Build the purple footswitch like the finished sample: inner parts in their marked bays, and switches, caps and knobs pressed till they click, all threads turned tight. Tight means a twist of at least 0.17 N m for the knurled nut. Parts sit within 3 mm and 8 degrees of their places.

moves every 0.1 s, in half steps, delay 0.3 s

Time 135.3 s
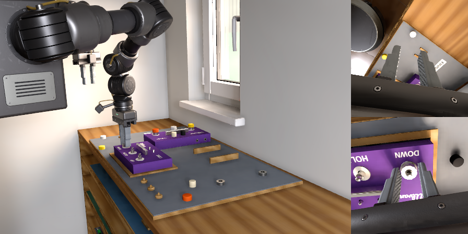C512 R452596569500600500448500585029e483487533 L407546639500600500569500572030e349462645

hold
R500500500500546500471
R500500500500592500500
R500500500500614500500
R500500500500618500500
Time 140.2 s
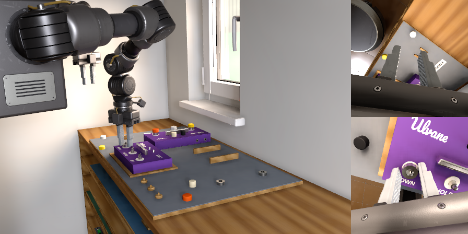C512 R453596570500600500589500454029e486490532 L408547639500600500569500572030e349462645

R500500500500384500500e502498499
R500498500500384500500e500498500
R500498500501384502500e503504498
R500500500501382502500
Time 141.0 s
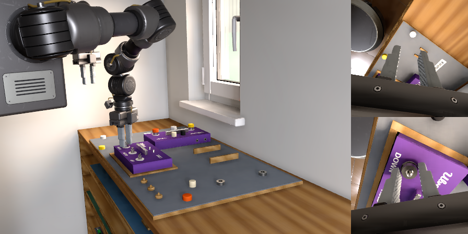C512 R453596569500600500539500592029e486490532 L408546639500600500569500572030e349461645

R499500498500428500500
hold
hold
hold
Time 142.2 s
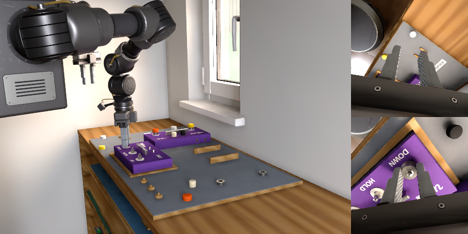C512 R453596569500600500517500599024e486492532 L408546639500600500569500572030e349462645

R500500500500618500500
R500500500500616500500
R499500498500616500500
R499500498500616500500e502508499
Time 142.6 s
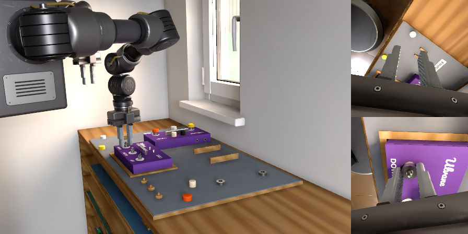C512 R453596569500600500584500554024e489498530 L408546639500600500569500572030e349462645

R499500498500616500500e500502500
R499500498500616500500e500498500
R499502498500618500500e500502500
R499502498500616500500e498494501
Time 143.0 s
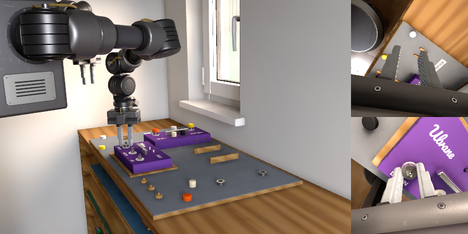C512 R453596570500600500597500475024e490503529 L408547639500600500569500572030e349462645

R499502498500618500500e498496501
R499502498500616500500
R497502499500616500500e498500501
R497502499501618502500e502502499
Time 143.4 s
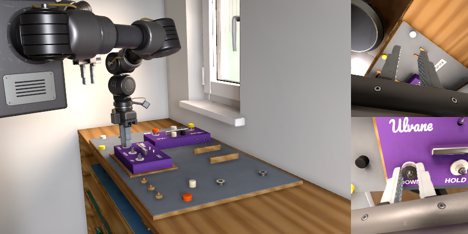C512 R453596569501600500547500412024e490502529 L408546639500600500569500572030e349461645

R498502501501616502500e499496503
R498502501500616500500
R500502500498616501500e498498504
R500502500501618502500
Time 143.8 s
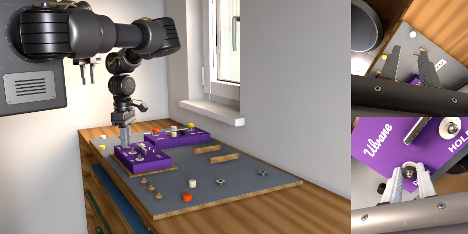C512 R453596569501600500467500406024e490502529 L408547639500600500569500572030e349461645

R500500500500616500500e500498500
R500500500500610500500e500500500
R500500500500572500500
hold
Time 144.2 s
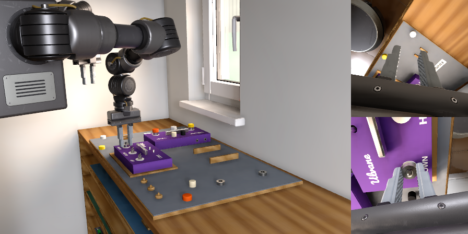C512 R453596569500600500404500470022e490503529 L407546639500600500569500572030e349462645

hold
hold
R500500500500454500510
R500500500500408500507e494474506 Le501500502
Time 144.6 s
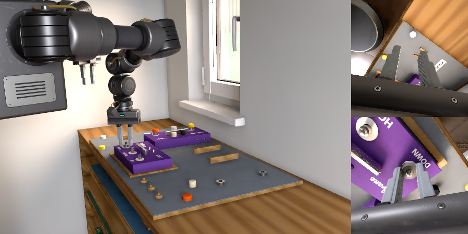C512 R453596569500600500401500512022e490503529 L408546639500600500569500572030e349462645

R500500500500386500500
R499500498500384500500
R499500498500382500500e491468508
R500500500501384502500
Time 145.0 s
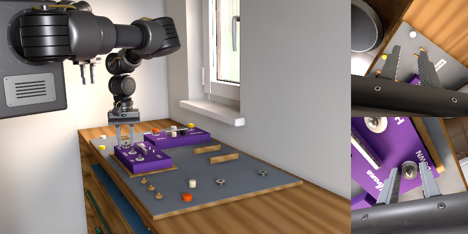C512 R453596570500600500402500481032e490501530 L408546639500600500569500572030e349462645

R500500500500384500500
R500500500500384500500e484466509
R500498500500384500500e490478506
R502498499500384500500
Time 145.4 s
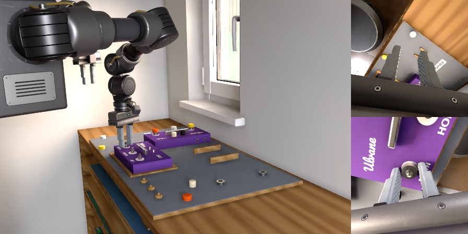C512 R453596569500600500447500415029e488495531 L408546639500600500569500572030e349462645

R499500498500382500500e500498500
R500500500500382500500e502500499
R500500500501382502500e505508497
R500500500500384500500
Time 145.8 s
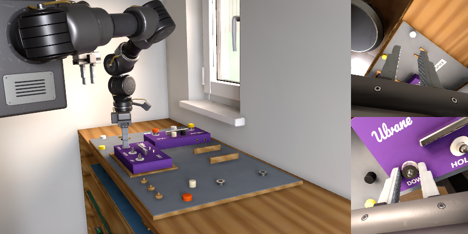C512 R453596569500600500526500404029e485490532 L407546639500600500569500572030e349462645

R499500498500384500500e502502499
R500500500500384500500
R500500500501382502500e507506496
R500498500501382502500e503500498
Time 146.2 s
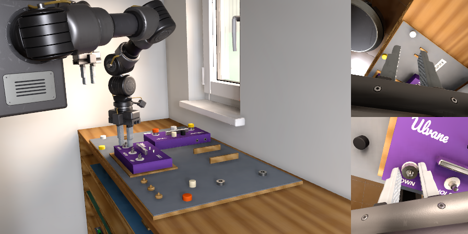C512 R453596569500600500589500454029e485490532 L408546639500600500569500572030e349462645

R502500499500382500500e503504498
R502500499500384500500
R498500501500384500500e502500499
R498498501500384500500e500498500
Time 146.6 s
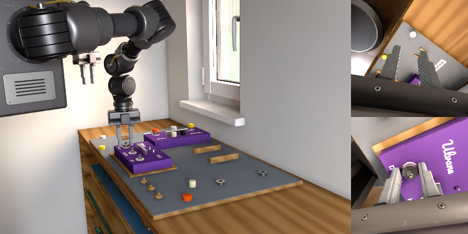C512 R452596569500600500594500535029e486491532 L408546639500600500569500572030e349462645

R499500498500382500500e503502498
R502500499501384502500e502496499
R500500500501382502500e502500499
R500500500500390500500
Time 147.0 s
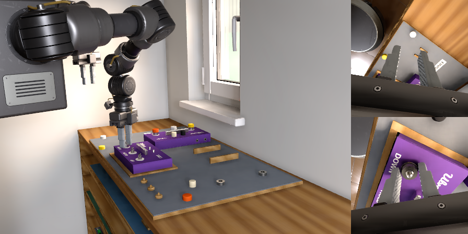C512 R453596570500600500528500596029e485490532 L407546639500600500569500572030e349462645

R499500498500430500500
R500498500500472500500
R500500500
hold
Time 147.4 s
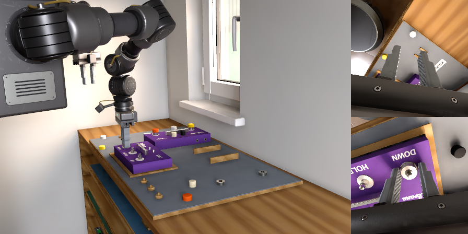C512 R453596569500600500459500591029e485490533 L408546639500600500569500572030e349462645

hold
R500500500500544500471
R500500500500588500500
R499500498500610500500
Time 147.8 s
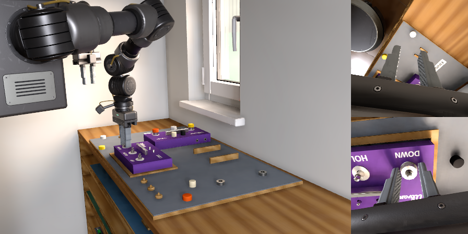C512 R453596569500600500448500585029e485489533 L408546639500600500569500572030e349462645

R500500500500612500500
R500500500500610500500
R500500500500612500500
R500500500500612500500
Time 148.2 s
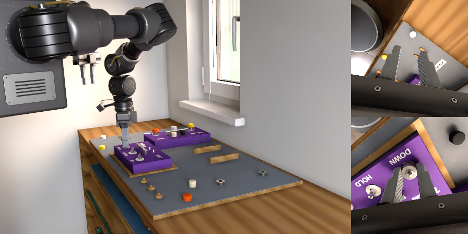C512 R453596569500600500514500599024e488494531 L408546639500600500569500572030e349462645

R500500500498612501500
R500500500498612501500
R499500498500612500500
R499498498500612500500e502504499
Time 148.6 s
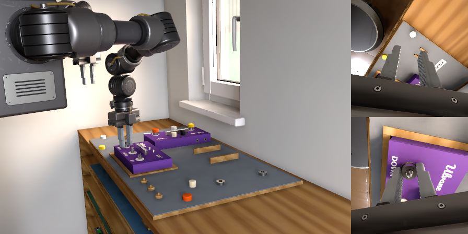C512 R453596569500600500574500567024e489499530 L408546639500600500569500572030e349462645

R499498498498610501500
R499498498498610501500e500496500
R499498498498612501500e500496500
R499498498500614500500e498490504
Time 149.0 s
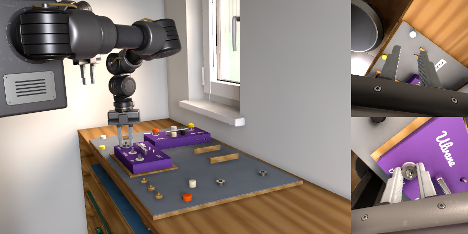C512 R453596569500600500600500494024e491503529 L408546639500600500569500572030e349462645

R499498498500610500500e500494500
R500498500500594500500
R500498500498576501500
R500498500500564500500e498494504
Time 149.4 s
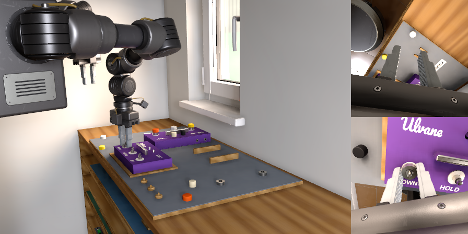C512 R453596569500600500566500425024e490502529 L408546639500600500569500572030e349462645

R499498498500560500500
R500498500500546500500
R500498500500530500500
R500498500500522500500
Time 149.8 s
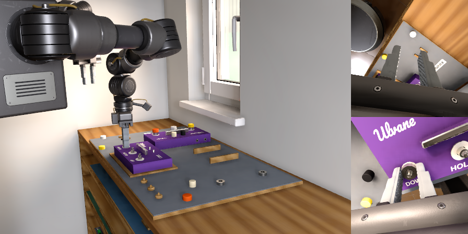C512 R453597569500600500518500402024e491503529 L408546639500600500569500572030e349462645

R500498500500522500500
R500498500500520500500
R500498500500524500500e500496500
R500498500500538500500e496478505
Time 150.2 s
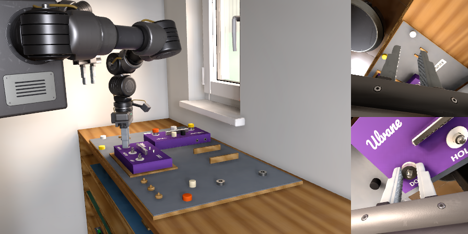C512 R453597569500600500496500400024e491504529 L408546639500600500569500572030e349462645

R500498500500552500500
R500498500500560500500
R500498500500560500500
R500498500498546501500e498498504
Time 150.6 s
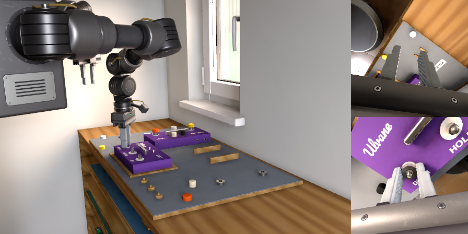C512 R453597569500600500473500404024e491503529 L408546639500600500569500572030e349462645

R500500500500488500500e498494501
hold
hold
hold
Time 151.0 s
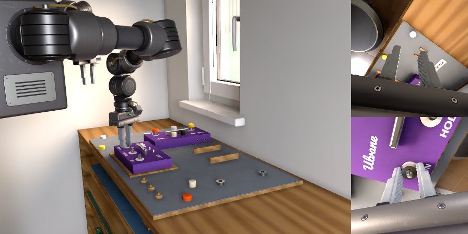C512 R453597569500600500443500418024e491504529 L408546639500600500569500572030e349462645

hold
R500500500502512499500
R500500500502522499500e499498503
R500500500500518500500
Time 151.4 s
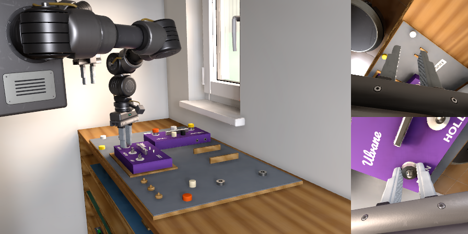C512 R453597569500600500453500412024e491503529 L408546639500600500569500572030e349462645

R500500500500508500500
hold
hold
R500500500500526500500
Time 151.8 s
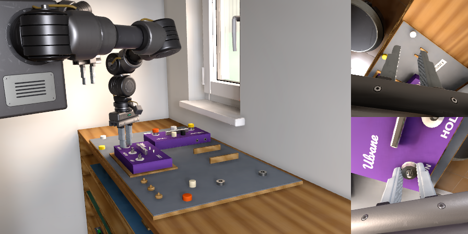C512 R453597569500600500445500417024e491503529 L407546639500600500569500572030e349462645

R500500500500548500500e500502500
R502500499500540500500
hold
hold
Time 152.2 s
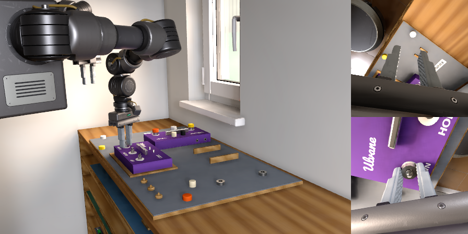C512 R453597570500600500431500427023e491504529 L408546639500600500569500572030e349462645

hold
R500500500500532500500e500502500
R500500500500558500500e496486505
R500500500500548500500
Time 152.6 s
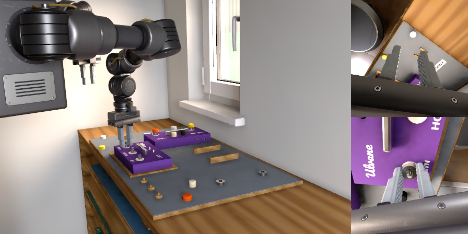C512 R453597569500600500427500432022e491503529 L407546639500600500569500572030e349462645

hold
R500500500500506500500
hold
hold
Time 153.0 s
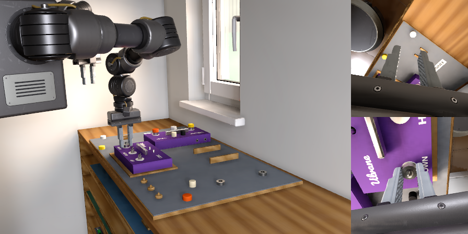C512 R453597569500600500411500454022e490502529 L407546639500600500569500572030e349462645

R500500500500502500510
R500500500500502500507
hold
hold
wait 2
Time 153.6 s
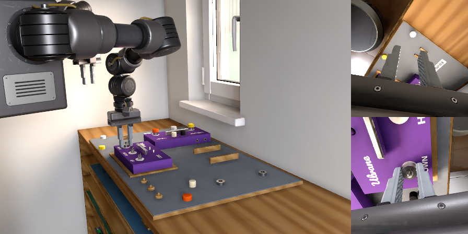C512 R453597569500600500411500455025e490502529 L408546639500600500569500572030e349462645

R501484497500498500500
R504470495500494500500
R524462477500474500500
R546462455500454500511
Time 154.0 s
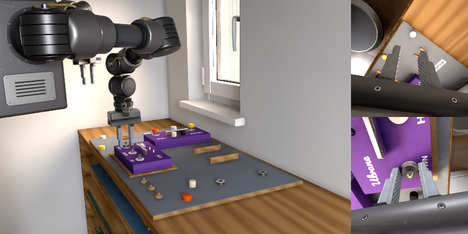C512 R453596569500600500411500455029e490502529 L408546639500600500569500572030e349462645

R568474433500438500500e563458436
R581490424500430500500e567466424
R587500418500426500500e564474419
R585500419500426500500
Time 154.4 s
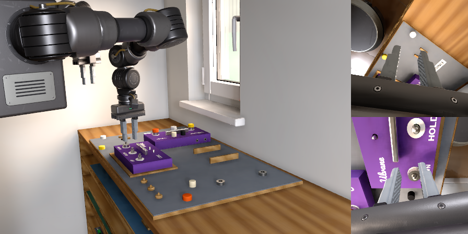C512 R459589563500600501423501436029e495496525 L407547639500600500569500572030e349462645

R584500417500424500500
R584500417500424500500
R585500419500426500500
R585500419500426500500e538480402
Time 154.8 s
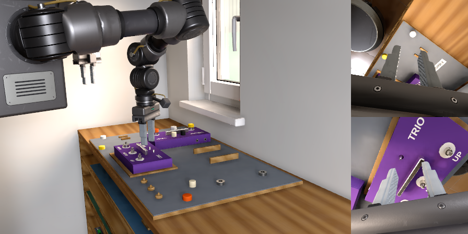C512 R477589547500600501465501406040e509490508 L408546639500600500569500572030e349462645

R585500419499426498500
R585498419499424498500
R584500417500424500500e522500395
R585500419500426500500e517508393
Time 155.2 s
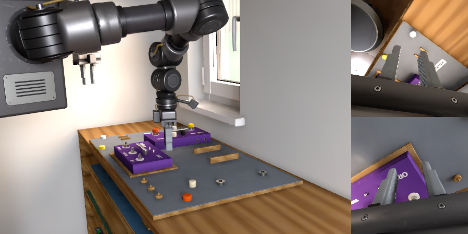C512 R494589530500600501517501402040e519487488 L408546639500600500569500572030e349462645

R585500419500426500500e513516394
R583500420500426500500e506518402
R575502427500432500500e501510414
R564506435499440498500e498512432
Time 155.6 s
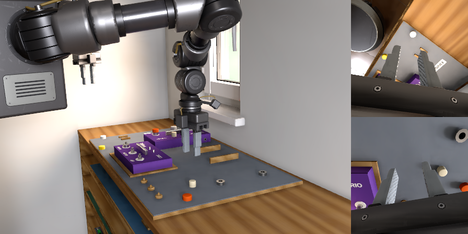C512 R512589514500600501565501424040e524486466 L408547639500600500569500572030e349462645

R546508455499456498500e498516453
R526510473500472500500e499518470
R513508490
hold
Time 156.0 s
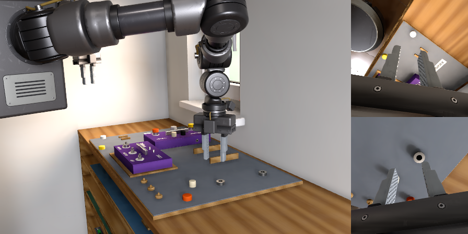C512 R527589499499600500592501460040e525488448 L408546639500600500569500572030e349462645

hold
hold
R500498500
hold
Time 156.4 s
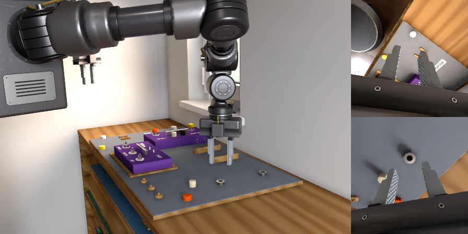C512 R529591497499600500595501468040e525491444 L408546639500600500569500572030e349462645

R500502500
R500514500
R500528500
R500544500499498498500
R499552498
